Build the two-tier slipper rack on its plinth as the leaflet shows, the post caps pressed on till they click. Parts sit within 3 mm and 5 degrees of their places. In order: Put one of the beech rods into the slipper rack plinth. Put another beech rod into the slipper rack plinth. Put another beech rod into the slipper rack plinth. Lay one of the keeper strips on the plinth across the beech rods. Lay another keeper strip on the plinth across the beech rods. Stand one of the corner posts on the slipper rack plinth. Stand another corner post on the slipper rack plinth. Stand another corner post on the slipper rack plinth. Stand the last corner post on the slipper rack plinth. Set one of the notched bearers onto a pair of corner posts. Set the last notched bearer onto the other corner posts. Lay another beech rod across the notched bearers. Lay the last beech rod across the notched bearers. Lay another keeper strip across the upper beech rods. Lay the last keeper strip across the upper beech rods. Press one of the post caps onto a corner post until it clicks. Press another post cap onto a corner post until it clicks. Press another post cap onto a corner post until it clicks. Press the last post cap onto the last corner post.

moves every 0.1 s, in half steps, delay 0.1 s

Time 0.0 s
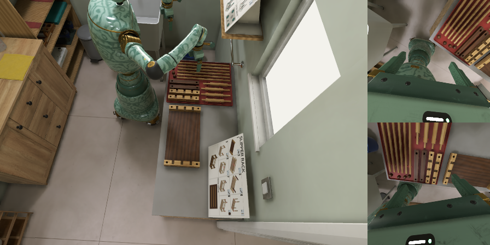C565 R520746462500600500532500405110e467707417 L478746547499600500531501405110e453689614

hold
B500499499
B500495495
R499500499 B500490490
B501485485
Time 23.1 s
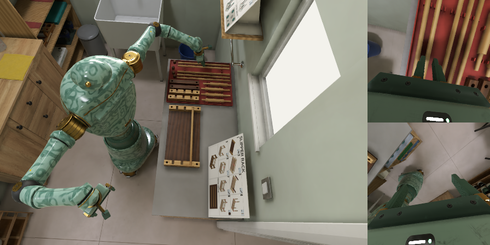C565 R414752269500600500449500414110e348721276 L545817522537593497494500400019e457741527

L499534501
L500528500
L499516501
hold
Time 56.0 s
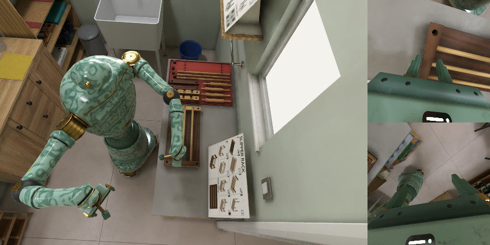C565 R414752268500600500449500414110e348721276 L496809330500600500506500600040e487741400

L504472557501500504500
L506482586500500506500e561472584
L506488603499500507500e563474599
L506492612500500508500e554478605
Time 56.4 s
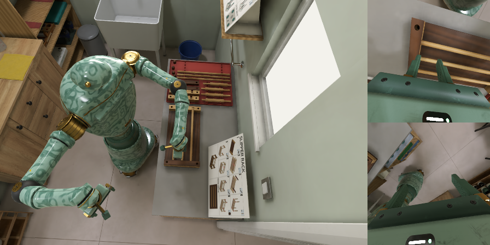C565 R414752268500600500449500414110e348721276 L497804341498600500506500600040e496735412

L508494613502500507500e543488605
L506494614503500508500e535492608
L506494614503500508500e526494608
L508496613502500507500e518494606
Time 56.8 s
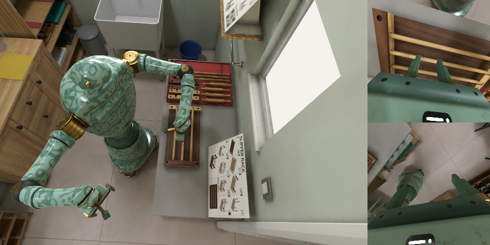C565 R414752268500600500449500414110e348721276 L498803365493600500506501600040e506732435

L506496614502502507497
L506494614503502508500
L506494614503500508500
L506500614503500508500
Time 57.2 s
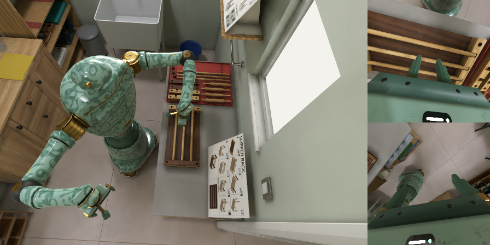C565 R415752268500600500449500414110e348721276 L499801392487599500506501600037e508731459

L506504614502500507500
L508506613502500507500
L506508614504500507500
L506510614504500507500
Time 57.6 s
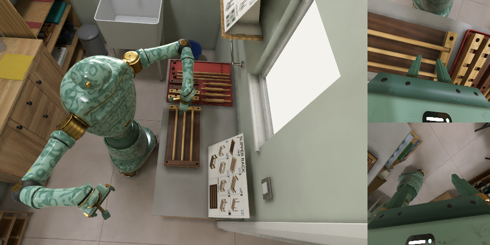C565 R414752268500600500449500414110e348721276 L500802415482598500506501600037e503733483

L508510616502500507500
L506510614502500507500
L506510617502500507500
L506512614503500506500
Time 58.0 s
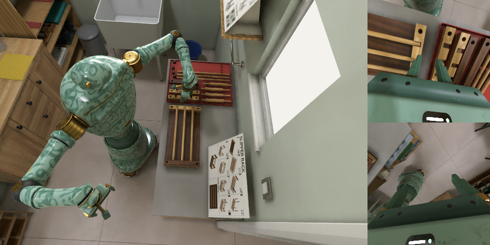C565 R414752268500600500449500414110e348721276 L501804439478597500506501600037e491736504

L508512613503500506500
L508514613
L506516609
L504518585
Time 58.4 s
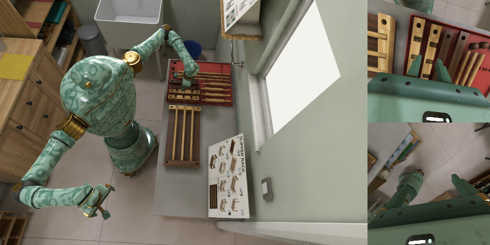C565 R415752268500600500449500414110e348721276 L503806463475597500505501600037e476737518

L504520559
L502522530503502500500
L500520511
L501512501
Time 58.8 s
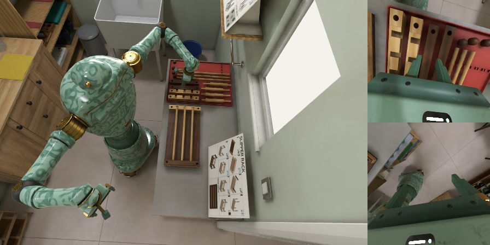C565 R414752268500600500449500414110e348721276 L503810473475597501506501600037e468738522

hold
hold
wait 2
L500518500500498500500
L500536500
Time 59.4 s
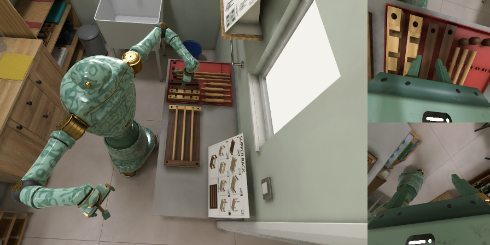C565 R414752268500600500449500414110e348721276 L503812473475597501506500600037e469738522

L500542500
L500540500
L499536499
L499528499
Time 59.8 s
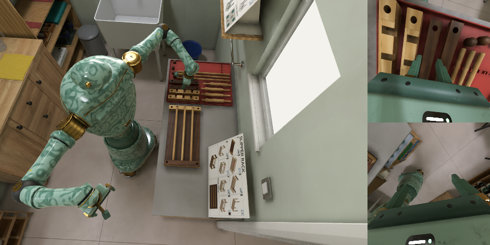C565 R415752268500600500449500414110e348721276 L503820473474597501505500600037e471738520

L500516500
hold
hold
L499498501500500500463
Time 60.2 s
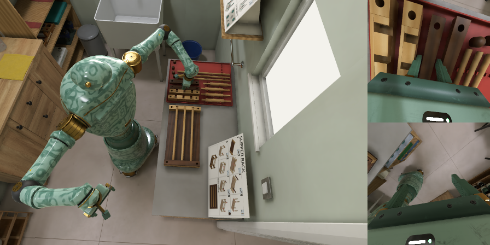C565 R415752268500600500449500414110e348721276 L503824473475597501505500600037e473739519

hold
hold
hold
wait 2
L500474500
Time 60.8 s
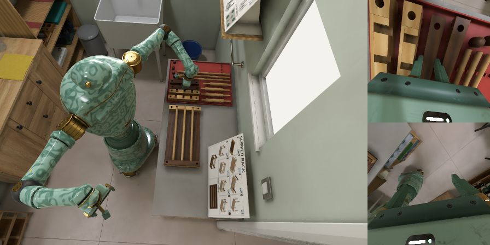C565 R414752268500600500449500414110e348721276 L503824473475597501505500600029e473739519

L500446500
L498428493
L497426483
L499444469
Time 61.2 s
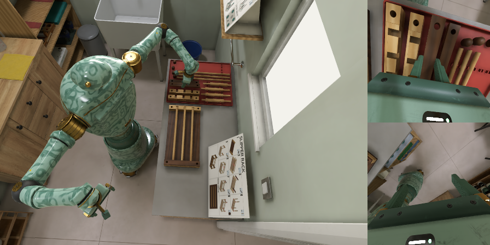C565 R414752269500600500449500414110e348721276 L503815473475597501505500600029e470738521

L501466456
L500482442
L500490434
L501494426e552496464
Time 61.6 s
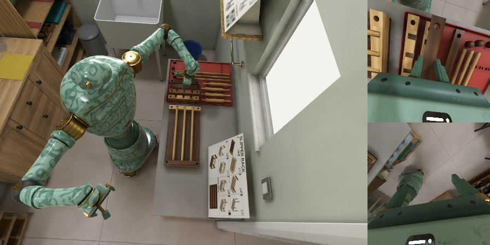C565 R415752268499600500449499414110e348721276 L504806464475597502506500600029e474737519

L501496424e553492457
L502498435e545490460
L499502446
L499502449
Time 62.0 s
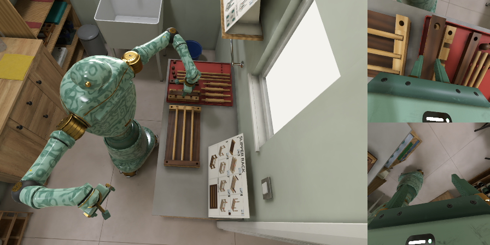C565 R415752268499600500449499414110e348721276 L504806449474597502506499600029e485736510

L499506449
L499518460
L500532477
L500532492
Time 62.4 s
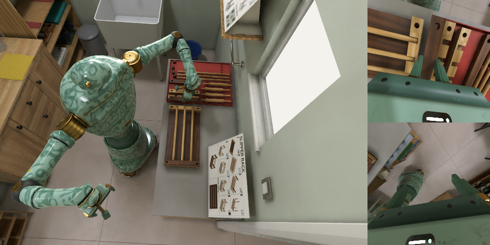C565 R415752268499600500449500414110e348721276 L504809438474597502506499600029e492736502

L499522499
L500510500
hold
hold
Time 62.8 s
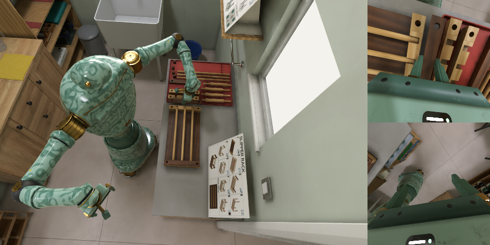C565 R414752268500600500449500414110e348721276 L504813437474597502506500600029e493738500

hold
L499500501
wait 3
L498498484
L497498466
L496500455
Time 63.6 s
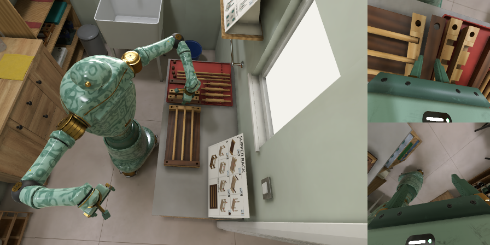C565 R414752268500600500449500414110e348721276 L504813437475597502505500600029e494738500

L496500455499500499500
L498504468
L498506484
L500508494
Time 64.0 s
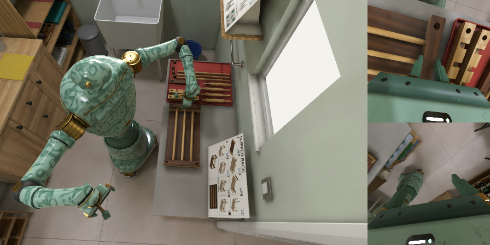C565 R415752268499600500449500414110e348721276 L504814428475597502506500600029e498738493

L500508500
hold
hold
hold
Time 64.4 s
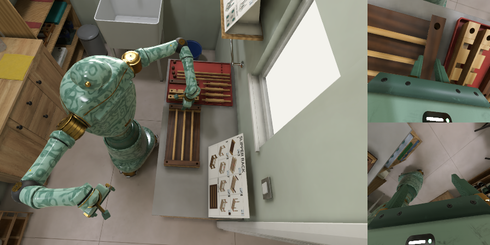C565 R414752268500600500449500414110e348721276 L504815427475597501505500600029e498739492

hold
hold
L500502500500500500511
hold
L500500500
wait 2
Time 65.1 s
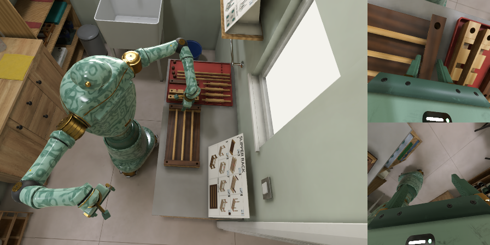C565 R415752268499600500449500414110e348721276 L504815427475597501505500600040e498739492

hold
L499478501
L499460501
L501454501
L507460504
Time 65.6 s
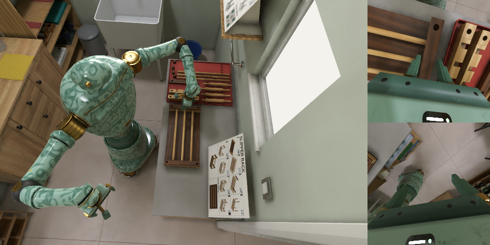C565 R415752268499600500449500414110e348721276 L504812427475597501505500600040e498737493

L528468511e497482506
L553476520501500499496e500484500
L578484528
L594492535
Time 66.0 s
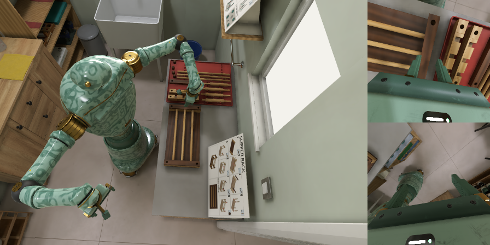C565 R414752268500600500449500414110e348721276 L510804429475597501505500600036e497734494

L603498538
L600500538500500497497
L580502530
L563506524
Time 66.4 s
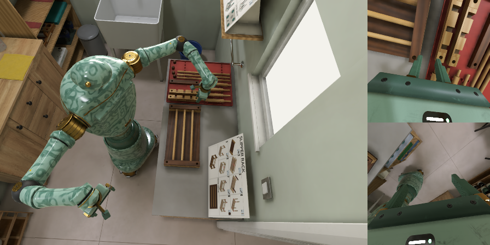C565 R415752268500600500449500414110e348721276 L528803436475597501505500600033e499735491

L558508523
L563510524
L566512524
L566514524
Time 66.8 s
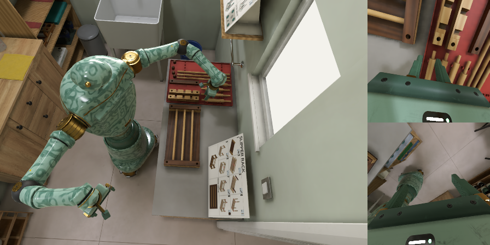C565 R414752268500600500449500414110e348721276 L544805442476597501505500600033e502736485

L548518519
L528520511
L513522504
L504520501
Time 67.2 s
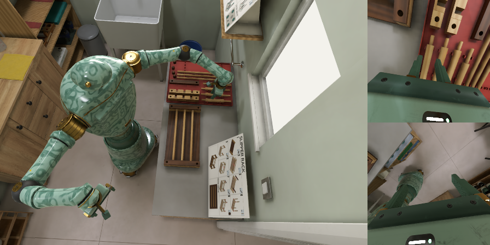C565 R415752268500600500449500414110e348721276 L555808446476597501505500600033e505740477

L501512501
L500504500
hold
hold
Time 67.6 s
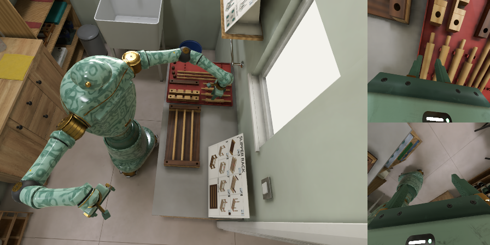C565 R415752268500600500449500414110e348721276 L556811446477597501505500600033e505741476

hold
L499518501500502500500e499498496
L497536500e498508493
L497542500
L499542501
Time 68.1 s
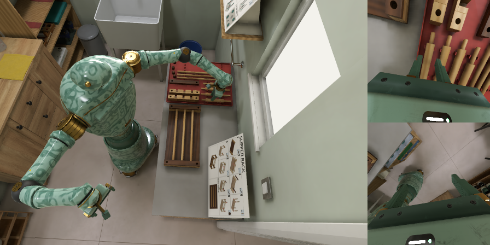C565 R414752268500600500449500414110e348721276 L556814447477597502506500600033e505742475

L501534501499500499500
L500530500
L499516499
L500504500
